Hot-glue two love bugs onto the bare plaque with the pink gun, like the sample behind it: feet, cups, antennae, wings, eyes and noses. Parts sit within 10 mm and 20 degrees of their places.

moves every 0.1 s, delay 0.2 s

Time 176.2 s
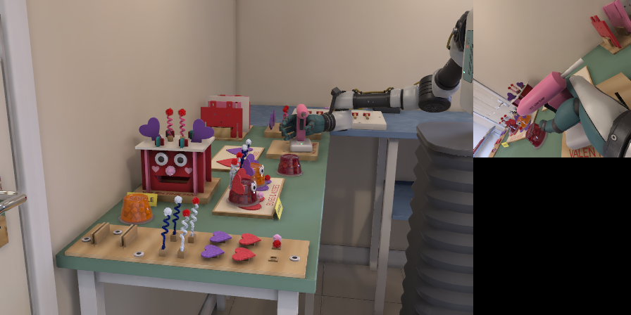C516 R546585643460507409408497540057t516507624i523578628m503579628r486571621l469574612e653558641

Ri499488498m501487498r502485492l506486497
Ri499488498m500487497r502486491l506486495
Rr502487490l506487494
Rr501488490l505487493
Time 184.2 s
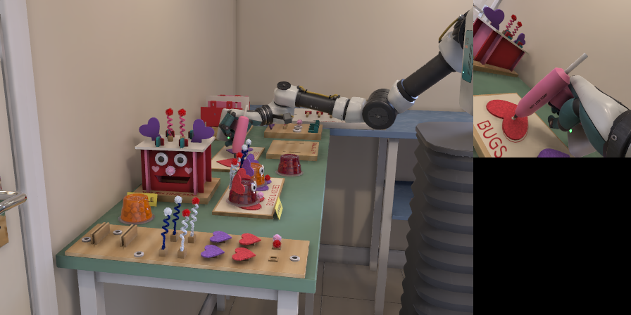C516 R490593632438574475430433474000t502522622i519531589m505533590r492523573l481531595e606565615

R501497497
R500497494
R499497491
R499497489
R500497491
hold
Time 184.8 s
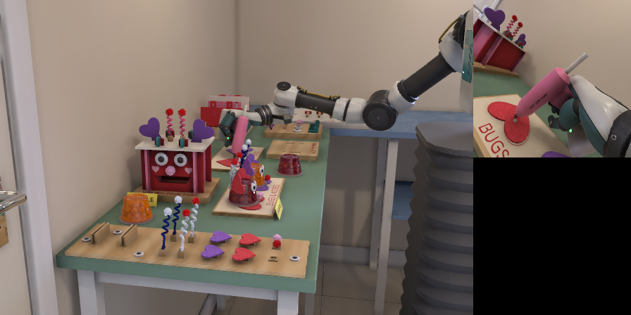C516 R489593630438574475430433474000t502522622i519531589m505533590r492523573l481531595e606567614

R501498498
hold
hold
Ri500501506m500502508
Rm500505510
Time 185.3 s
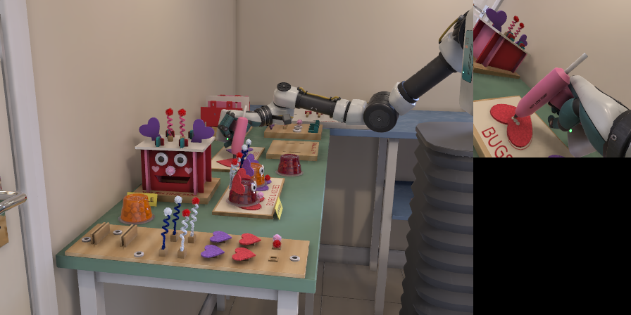C516 R489593629438574475430433474000t502522622i519531589m505533590r492523573l481531595e606567613

Ri501502506m500507511
Rt500501500i501501505m500506509
Ri500501504m500500504
Ri499499503m500496499
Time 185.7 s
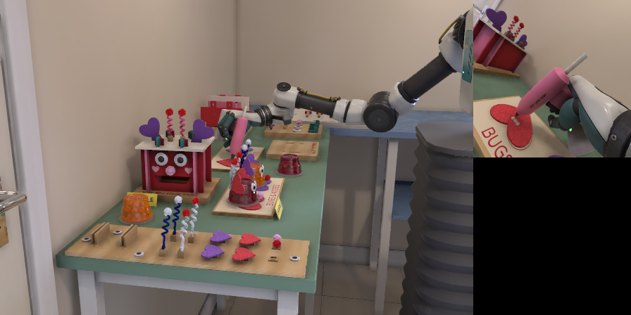C516 R489593629438574475430433474000t502523622i520533597m505539602r492524574l481531595e606567613

Ri499500503
hold
hold
Rt499500500i500500499m500499499
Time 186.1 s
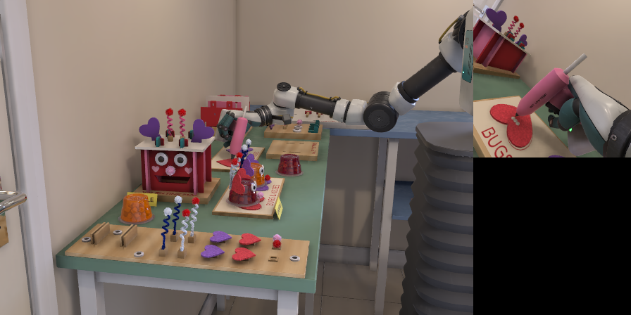C516 R489593629438574475430433474000t502523622i519533602m505536603r492524574l481531595e606567613

Rt498501499
hold
Rt499501500
R503491500500500499500
R507480502498500499500
R520474507489501497500
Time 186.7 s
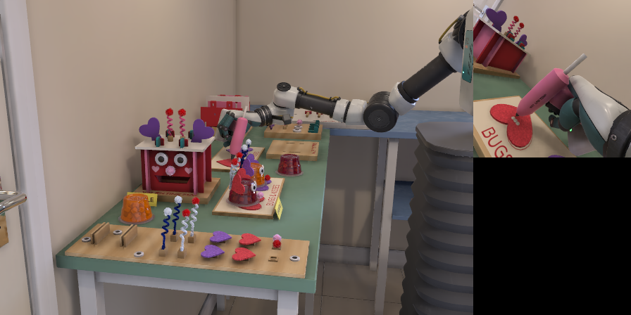C516 R489593629438574475430433474000t501524622i519533602m505535602r492524574l481531595e606567613

R538477513476502493500
R557482518462502489500
R570485521453501487500
R576486522448501485500
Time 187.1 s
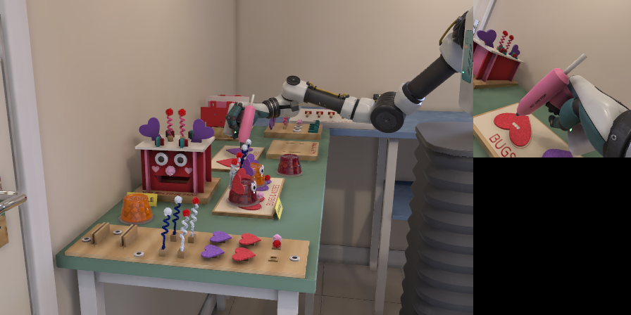C516 R498585632442571461426434489000t500523622i519533602m505535602r492524574l481531595e613568618

R575486520447500483500
R570486517448499483500
R561491514451499484500
R550499512457499486500
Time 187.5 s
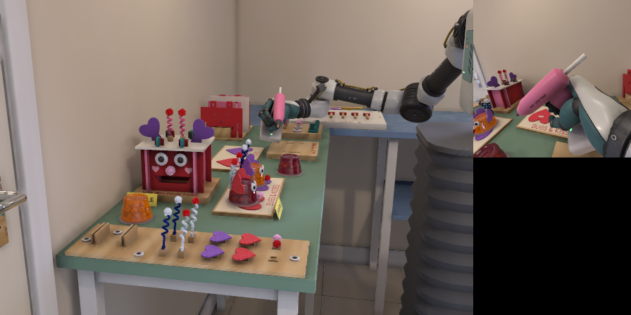C516 R526580639453543423415457528000t500523622i519533602m505535602r492524574l481531595e638564635

R532510508470499490500
R517519504484499495500
R506521500494499498500
R502517499
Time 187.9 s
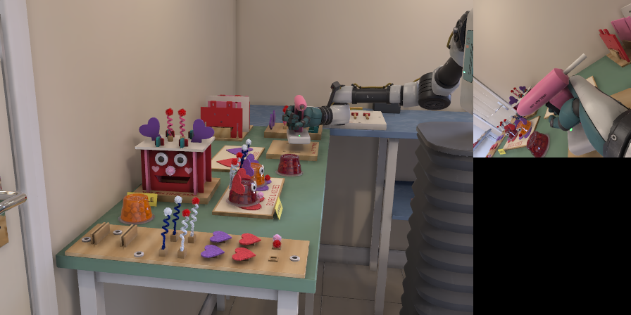C516 R543580643458508410410489541000t500523622i519533602m505535602r492524574l481531595e653556642

R500508499
hold
R501500499
hold
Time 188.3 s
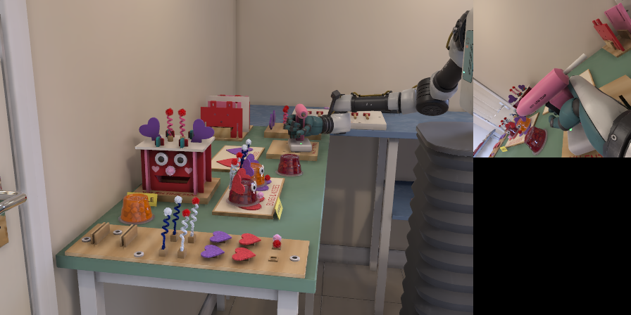C516 R544585643458505409409491541000t500523622i519533602m505535602r492524574l481531595e651560639

hold
Rr500500497l501500500
Rt499500500r499500500l500499500
Rt500498500i500502501m500502501r499502501l499502501
Rt500495500i501504502m500504501r499503501
Rt503487501i503519513m499519511r498513517l499520509
R501500501t509473502i503537521m499537517r497548541l498547515
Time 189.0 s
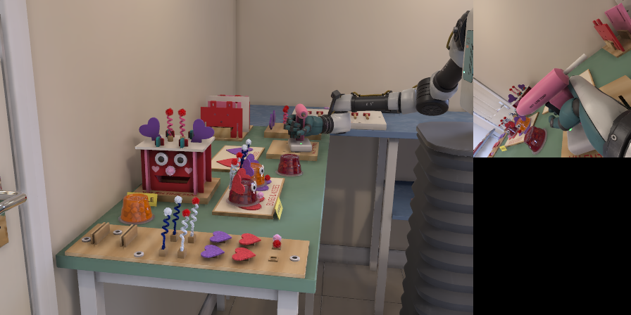C516 R544585643459506409409491541000t500522622i519534602m505536602r491524576l479532596e651560639

R506499511t511480502i501536519m499542519r497559540l497548511
R512496524t509492500i500533509m500528510r498549523l497533502
R521492542t506502500i499522502m500518504r500518506l498512498
R525484553501500500500i500514500m500511502r500509501l497510497
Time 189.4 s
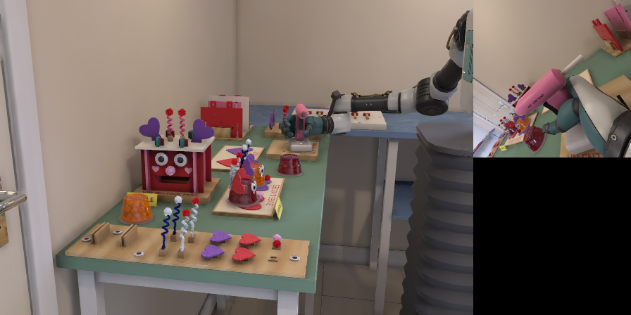C516 R545586644459506409409491541055t508499625i522568623m504571620r488565616l476574611e651560639

R520462547507500500500t502501500i500507500m500508502r500506500
R510438529513498499500i500503500m500504501r500506500l499504499
R499423501517496496500m500502500r500503500
R493422479517493493500l500501500
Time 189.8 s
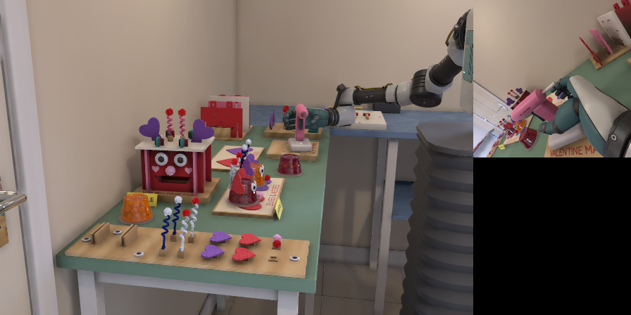C516 R552577664458510410409489541074t514501624i521591625m504591625r488590621l473592608e650548647

R490435453515490489500i500501500r500501500
R489457429511487486500
R490480411508485483500l500501500
R491496405506484484500
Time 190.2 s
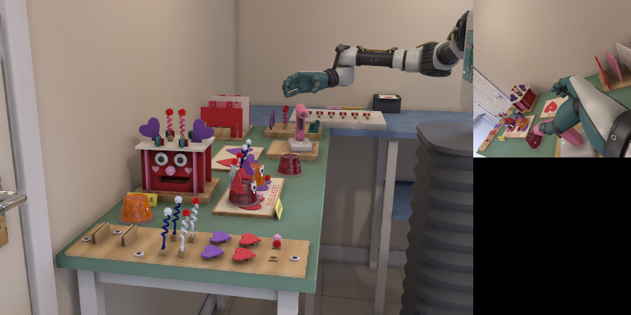C516 R551554658467530411405490531076t515501624i521592625m504592625r488592622l473593608e657530653

R491502411507483487500
R489499426514482492500
R485493444524483497500
R483496465535485501500
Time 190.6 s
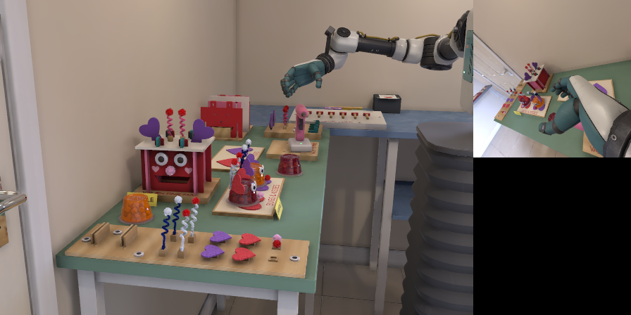C516 R549551621497545411401509507076t515501624i521592625m504592625r488593622l473593608e652540650

R482506480542488504500
R483527488539495505500
R482547487531503505500
R487566484522511505500
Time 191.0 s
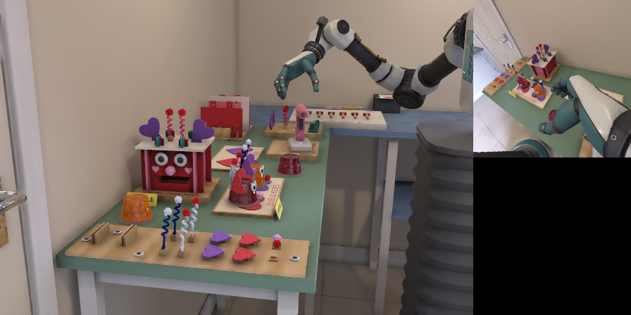C516 R544552609510575434401508494076t515501624i521592625m504592625r488593622l473593608e632557639

R494576479515517504500
R501581478510519503500
R504577483506514502500
R505567491504508501500
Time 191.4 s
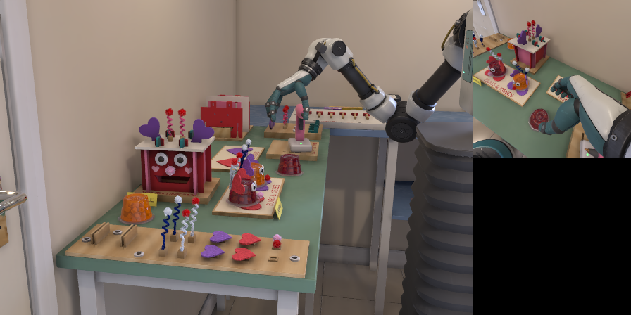C516 R537573605499592461400502506076t515501624i521592625m504592625r488593622l473593608e624578612

R504550498
R502531500
R501514500
hold
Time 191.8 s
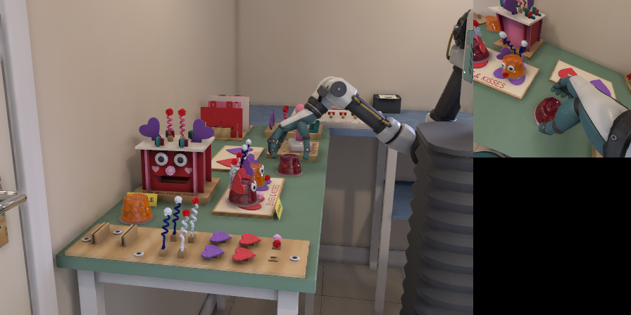C516 R538600601493594466402500520076t515501624i521592625m504592625r488593622l473593608e635589592

hold
hold
hold
hold
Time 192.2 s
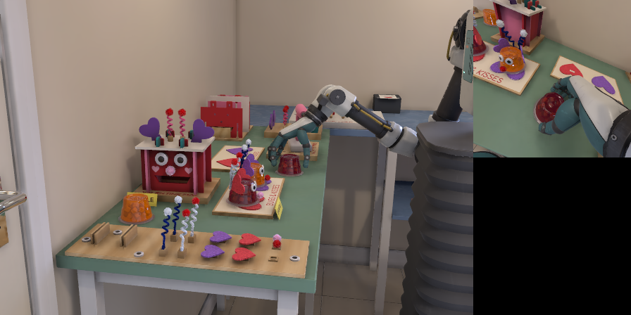C516 R538602601493594467402500520076t515501624i521592625m504592625r488593622l473593608e635590591

hold
R500499499
hold
R500499499
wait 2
Rt500505500i500495500m500495500r500495500l500495501
hold
Rt500505500i500495500m500495500r500495500l500495501
Rt500505500i500495500m500495500r500495500l499499499
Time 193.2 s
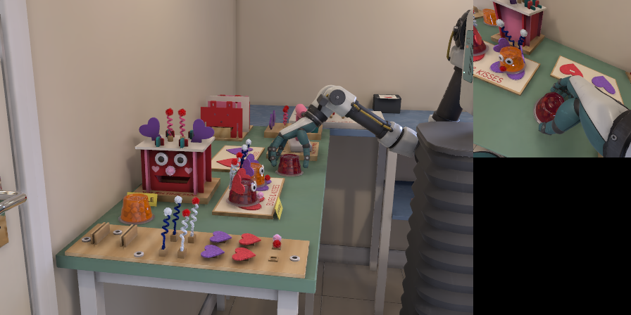C516 R538602601493594467402500520071t515504624i521589625m504590625r488590622l473589609e635590591

Rt500505500i500495500m500495500r500495500l499501499
Rt500505500i500495500m500495500r500495500l499503498
Rt500499500i500495500m499500500r500495500
Ri500495500m500501500r500495500l499504498
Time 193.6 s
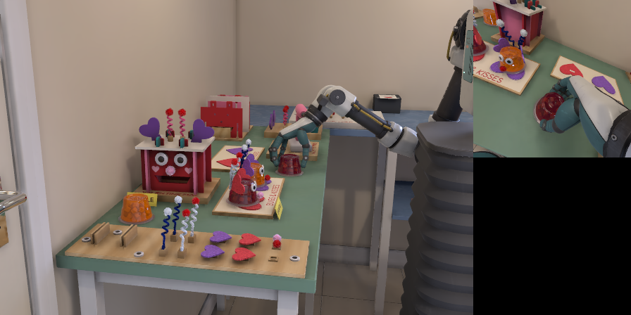C516 R538602601493594467402500520061t515509624i521584625m504585625r488584622l474582611e635590591

Rt500505500i500499500m500499500l499497498
Rt501514500i499497500m500496500
Rt501520498i499494499m500495499
Ri499491499m500495499
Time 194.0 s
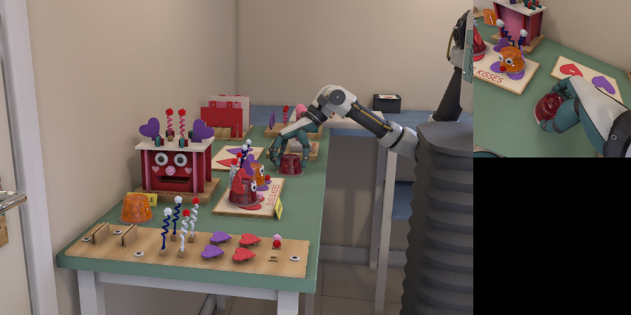C516 R538602601493594467402500520060t515508624i521581626m504584625r488579622l473582611e635590591

R500497499t500518498i500490499m500493499r500497500
R500488499i500489499l500499500
R497480500499499499500
R485478505496498496500
